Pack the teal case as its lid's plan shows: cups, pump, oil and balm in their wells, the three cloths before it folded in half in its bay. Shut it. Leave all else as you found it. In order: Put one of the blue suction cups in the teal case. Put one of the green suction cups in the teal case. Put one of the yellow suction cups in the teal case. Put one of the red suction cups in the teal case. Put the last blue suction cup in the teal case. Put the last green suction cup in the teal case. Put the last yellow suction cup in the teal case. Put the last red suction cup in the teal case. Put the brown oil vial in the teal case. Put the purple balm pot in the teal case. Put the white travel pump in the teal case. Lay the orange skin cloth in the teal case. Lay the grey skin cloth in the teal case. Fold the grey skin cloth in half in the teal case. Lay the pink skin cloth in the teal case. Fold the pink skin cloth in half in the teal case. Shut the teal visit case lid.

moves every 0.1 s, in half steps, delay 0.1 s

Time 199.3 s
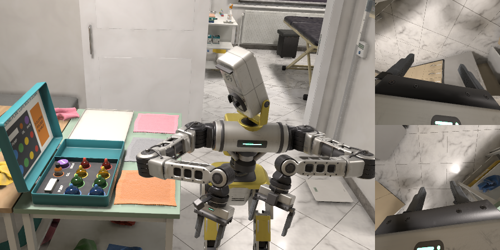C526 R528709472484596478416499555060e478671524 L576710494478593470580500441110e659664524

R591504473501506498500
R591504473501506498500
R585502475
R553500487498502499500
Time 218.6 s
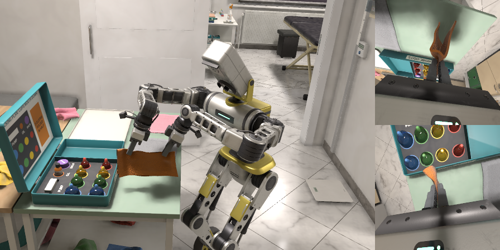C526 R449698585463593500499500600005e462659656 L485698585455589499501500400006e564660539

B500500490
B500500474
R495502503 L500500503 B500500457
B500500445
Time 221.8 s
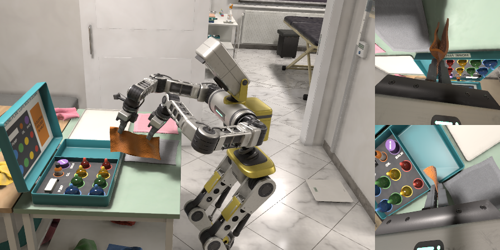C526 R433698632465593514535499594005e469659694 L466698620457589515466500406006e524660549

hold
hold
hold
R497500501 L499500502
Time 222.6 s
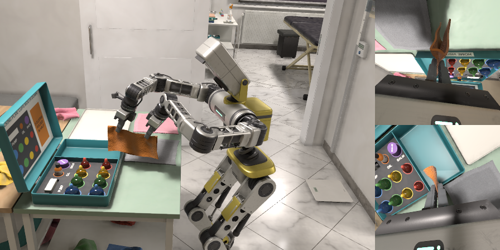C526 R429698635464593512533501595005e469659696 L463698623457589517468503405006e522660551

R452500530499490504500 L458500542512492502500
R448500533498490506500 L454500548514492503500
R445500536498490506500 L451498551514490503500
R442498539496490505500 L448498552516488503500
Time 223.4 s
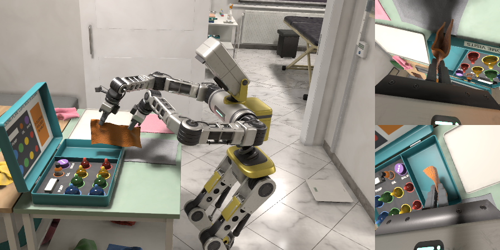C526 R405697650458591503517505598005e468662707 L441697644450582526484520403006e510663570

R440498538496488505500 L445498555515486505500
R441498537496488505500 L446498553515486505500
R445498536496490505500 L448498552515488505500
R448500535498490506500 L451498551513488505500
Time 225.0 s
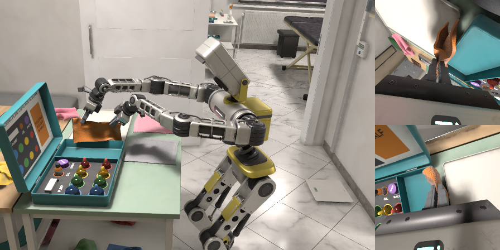C526 R380706668452587491499510599005e467668709 L415706668437571530500539408006e504671603

hold
hold
hold
hold
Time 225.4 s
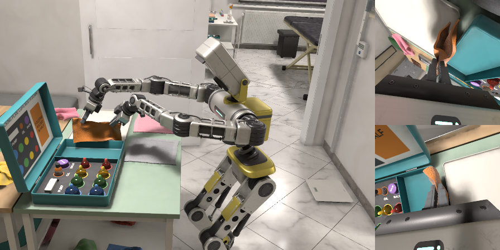C526 R380706668452587491499510599005e467668709 L415706668437571530500539408006e504671603

hold
hold
hold
hold
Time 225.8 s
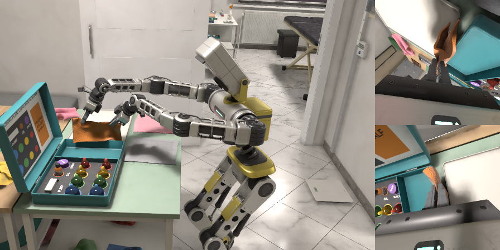C526 R380706668452587491499510599005e467668709 L415706668437571530500539408006e504671603

hold
hold
hold
hold
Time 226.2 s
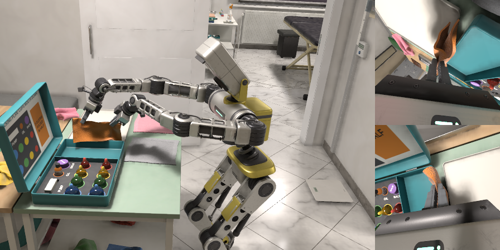C526 R380706668452587491499510599005e467668709 L415706668437571530500539408006e504671603

hold
hold
hold
hold
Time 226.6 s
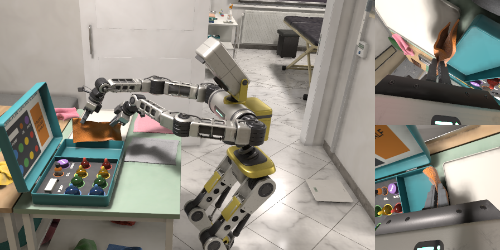C526 R380706668452587491499510599005e467668709 L415706668437571530500539408006e504671603

R498502480497500501500 L503502486497500497500
R500506464497500503500 L504504470492500497500
R499508455496500505500 L503506461492500497500
R498508457 L505508461492500497500
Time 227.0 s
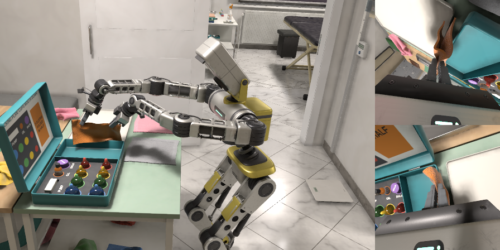C526 R380707662451586489499512599005e467669706 L416707662437573527501535406006e503671599

R499512455496502505500 L504514459491500497500
R500518451497502508500 L504518457491500497500
R500522451497500509500 L505520455492500499500
R500522451497500508500 L503522454492500499500
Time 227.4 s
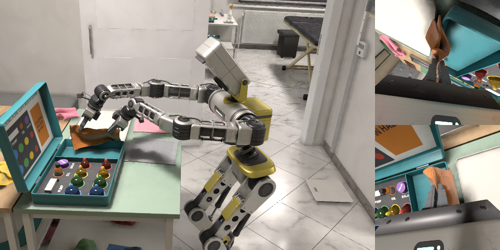C526 R380710653447584488499513599005e467671701 L416710653438575522501528404006e503671593

R499524455496500505500 L503524461492500499500
R499526461496502505500 L504526465492500499500
R499528466 L503528467492500499500
R500526468497500503500 L504526472492500497500
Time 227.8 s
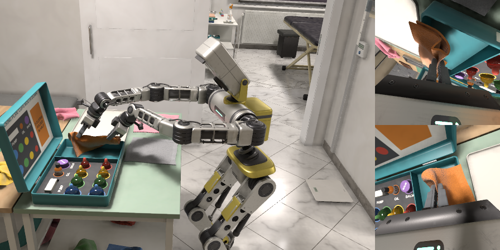C526 R380715644445583487500515599005e467674695 L416716645438576518501523403006e504673587

R499516478 L504516482
hold
R499500496499500502500
hold
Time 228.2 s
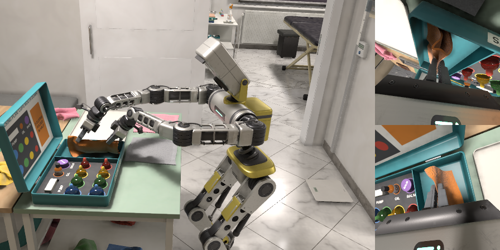C526 R380718642445582486499516599005e468675693 L416718642438577516501522402006e504674586

hold
hold
R498510487497500503500 L504512489498500499500
R498522474 L504522476496500501500
R498528470499502504500 L504528470496500501500
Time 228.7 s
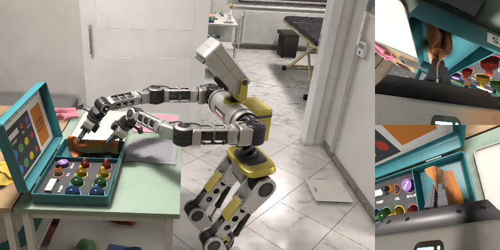C526 R380719640444582486499517599005e468676691 L416719641438577516501521402006e504675584

R500528470498502506500 L504528472496500501500
R498532474496502505500 L505532474
R498536476496500505500 L505536479496500501500
R499538478495500507500 L503538480
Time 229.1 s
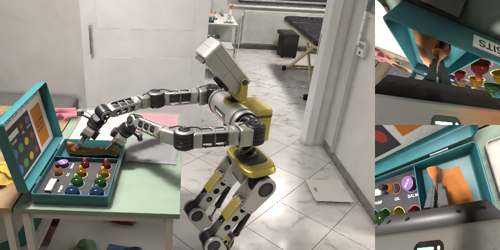C526 R380726635442580485500518598005e469680686 L416726635438577514501518402006e505678581

R498534480495502507500 L503536484497500501500
R498522487 L504524489
hold
hold
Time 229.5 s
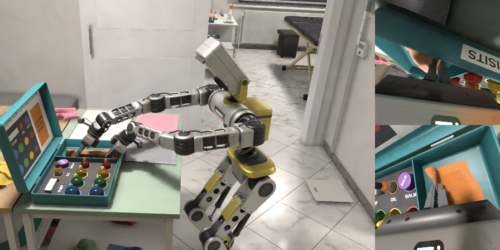C526 R380732632440578484499519598005e470682684 L416732632437576513501517402006e506680579

hold
L504500501
hold
R499500497499500502510 L504500501498500499509
R499502497 L504502499
R499504496 L503502497
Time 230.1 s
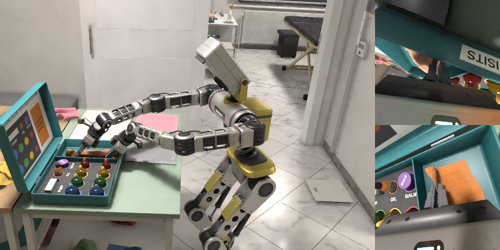C526 R380731632439578484499519598015e470682684 L416732632437577513501517401015e506680579

R501504490 L500502494
R501502492 L500502494
R501500492 L500502494
R501498490 L499498491
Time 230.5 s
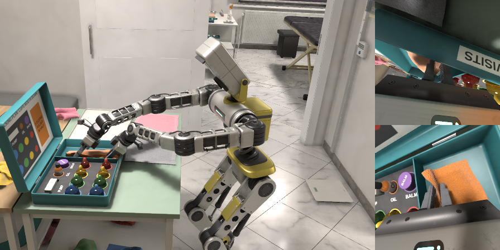C526 R379732630439578484499520598015e470683682 L416732631437577512501517401015e506681578

R502494488 L500492489
R500486489 L500484489
R501470485 L500472487
R503454486 L503456486
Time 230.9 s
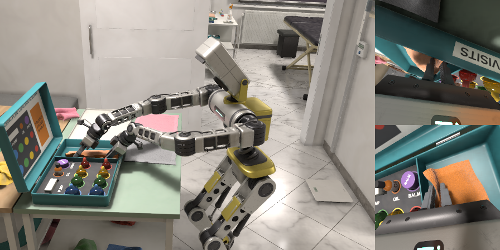C526 R380730628439578484499520598015e471681679 L416730628437577512501516401015e507679576

R509438493 L511440493
R518428502 L518426502
R527422514 L526420511
R530424517 L531426515
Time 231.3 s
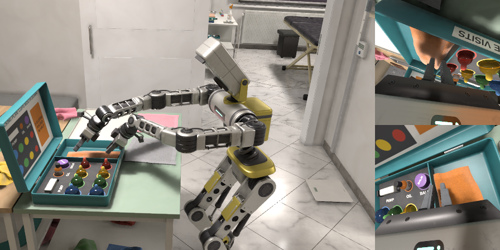C526 R382718627439578484499520598015e470676683 L418718627437577512501517401015e507673573

R519450511 L520450509
R508478503 L506478502
R501494498 L499496502
R498498499 L499498502
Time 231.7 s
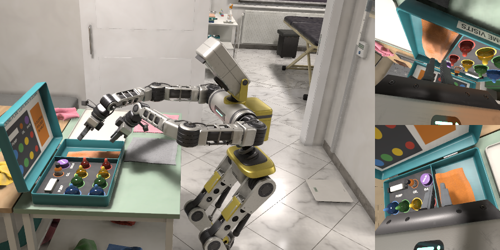C526 R386707629439578484499520598015e468670691 L423707629437577512501517401015e508667572

hold
hold
hold
hold
R519502511504500495540 L516504510499500497540
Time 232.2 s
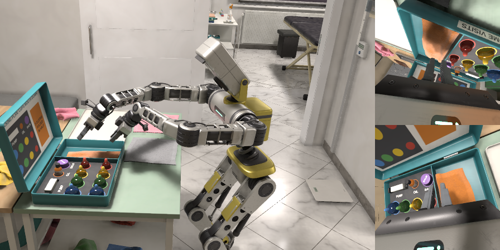C526 R386707629439578484499520598015e468670691 L423707629437577512501517401015e508666572

R537506521505500491540 L533506520500502494540
R547506529505500491540 L546506527498502493540
R555508532506500489514 L552508528496504492511
R562510536506500489500 L560510534495504490500
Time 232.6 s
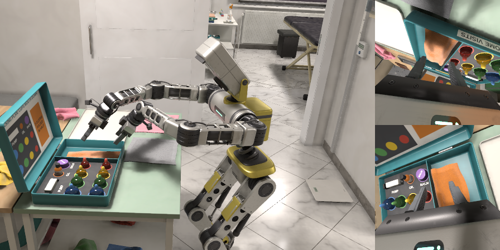C526 R393708633443581486500517599055e467669698 L429708633440579512501516401058e509666571

R565510539506500489500 L566510536493504489500
R570510543506502487500 L569512539493504489500
R573512545507502486500 L573512540494504487500e495498513
R573512545507502486500 L575512541494504487500
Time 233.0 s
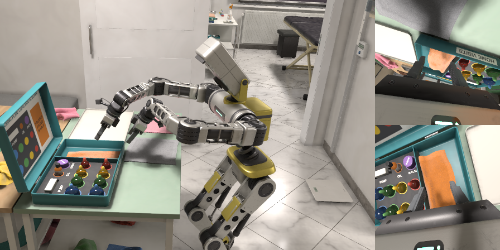C526 R407710641449586490502512599059e468669710 L443710641446583510498511401060e509664572

R575512545507502486500 L575512541494504487500
R575512545505502485500e512494551 L574512543494504487500
R573512545505502485500 L575512541494504487500
R572510542507502486500 L571512539493502489500
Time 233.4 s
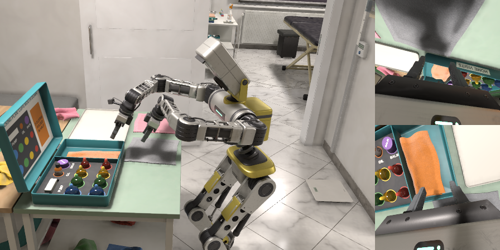C526 R425713652459591495504507600059e470668724 L461713651455589508496506400060e507662579

R568512541507502486500 L567510538493502489500
R562510536505502487500 L562508534495504490500
R556510534504502489500 L557508530495504490500
R549508530506502489500 L548508527494502492500
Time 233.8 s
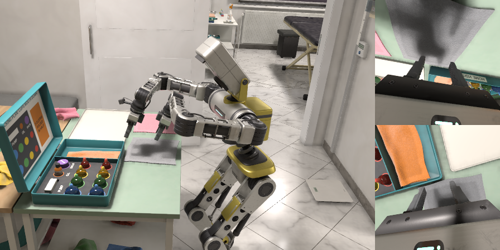C526 R438715660467594499506503600059e472669730 L474715658462592505494503400060e506661584

R540510525505502491500 L540512525496500494500
R529528514 L526530516
R516550508 L516550508
R511560506 L511558506501502498500
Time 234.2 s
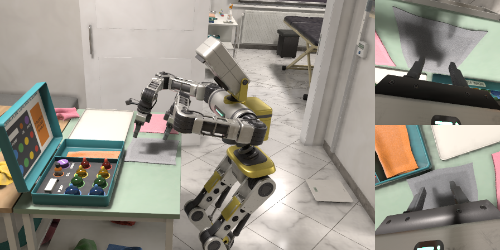C526 R447720665472596502507500600059e474672735 L483720663465594502494500400060e504663590

R511558506 L511558506
R507550505 L508550503
R502542501e500510500 L502540501
R500538500 L500536500
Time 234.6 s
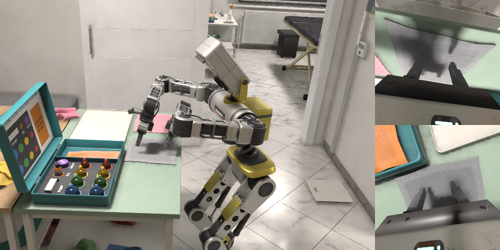C526 R449730666472596503507499600059e475676736 L485730664466594502493500400060e504668591

R498532499 L500534500
R500524500 L500524500
R500514500 L500512500
R500508500 L500508500
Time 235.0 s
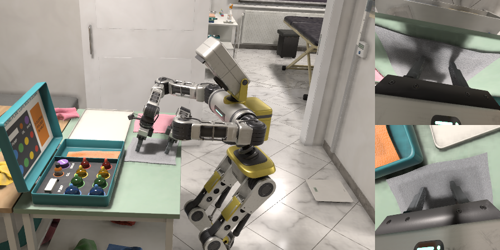C526 R449738666472596503507499600059e475678736 L485738664466594502493500400060e504671592

R500508500 L500508500
hold
hold
hold
R500504500501500498493 L500506500500500500493
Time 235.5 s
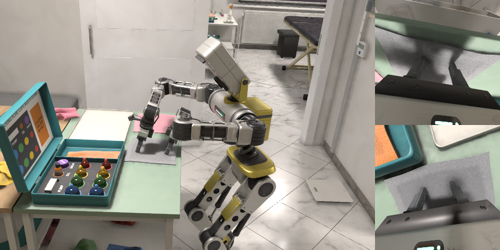C526 R449738666472596502507500600059e475678736 L485738664466594502493500400060e504672592

hold
R500506500500500500493
L499506497500500500493
hold
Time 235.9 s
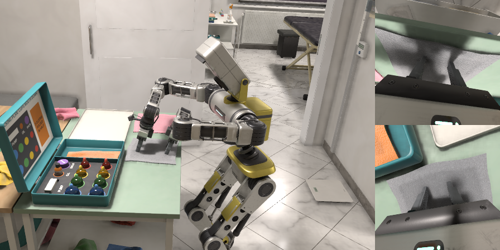C526 R449738666472596502507500600046e475678736 L485738664465594503493500400046e504672592

hold
R499504502501500498493 L500506500499500497493
hold
R499506502500500500495 L500506500500500500495
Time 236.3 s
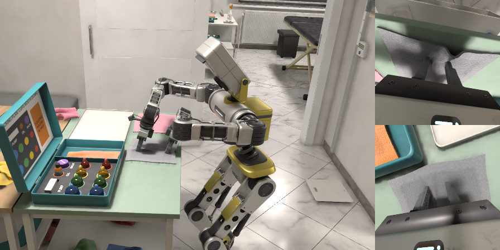C526 R449738666472596502507500600039e475678736 L485738664466594503493500400039e504672592

hold
hold
hold
R499504502501500498493 L499506497499500497493
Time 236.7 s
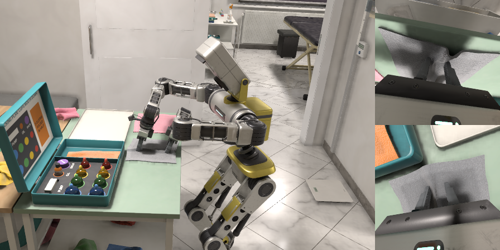C526 R449738666472596502507500600034e475678736 L485738664465594503493500400035e504672592

hold
R499506502501500498494 L501506498500500500494
hold
hold
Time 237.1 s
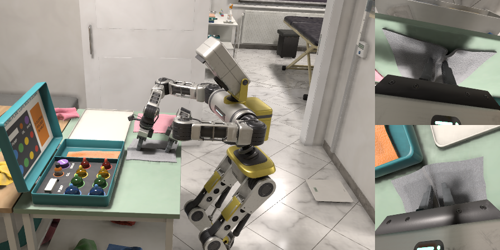C526 R449738666473596502507500600022e475678736 L485738664465594503493501400022e504672592

R499504502502500501500
R499504502502500501493 L500506500499500497493
hold
R501506503500500500494 L501506498498500499494
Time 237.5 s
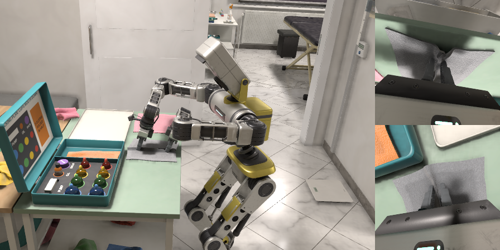C526 R449738666472596502507500600015e475678736 L485738664466594503493500400016e504672592

hold
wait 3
R500500500500500500500 L500500500500500500500
R500500500500500500503
hold
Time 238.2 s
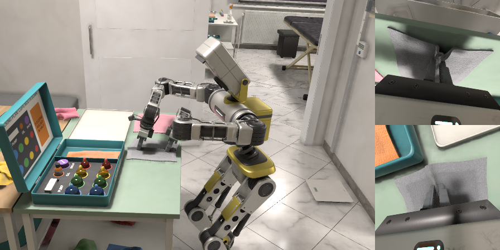C526 R449738666472596502507500600010e475678736 L485738664465594503493500400010e504671592

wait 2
R500498500 L500502500500500500497
R500494500500500500519 L500502500500500500497
R498494499 L500502500500500500497
L500502500500500500497
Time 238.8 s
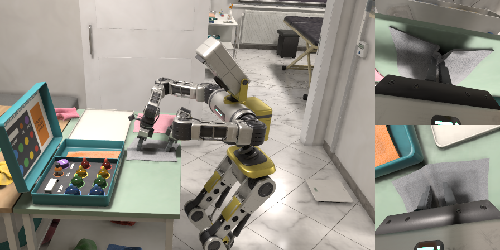C526 R449737666472596502507500600032e475678736 L485738664465594503493500400007e504671592

hold
R501500503
R501500509
R501500515501500498500
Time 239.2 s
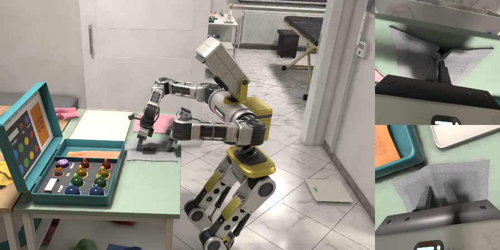C526 R449737666472596502507500600032e475678736 L485738664465594503493500400006e504671592

R500500513
R501502504
R500508500
R500516500
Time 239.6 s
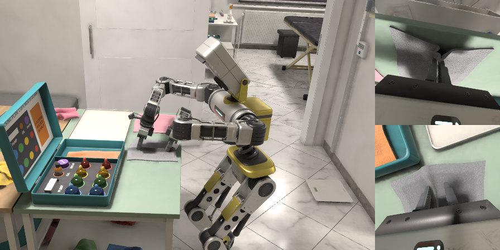C526 R449738668473596502507500600032e476678738 L485738664465594503493500400006e504671592

hold
R499508502
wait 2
R499508502500500500493
hold
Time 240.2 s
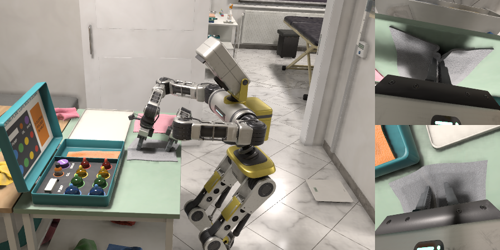C526 R449738668472596501506501600032e476678738 L485738664465594503493500400006e504671592

hold
R499508502503500499504
R499508502503500499497
R499508502501502498490
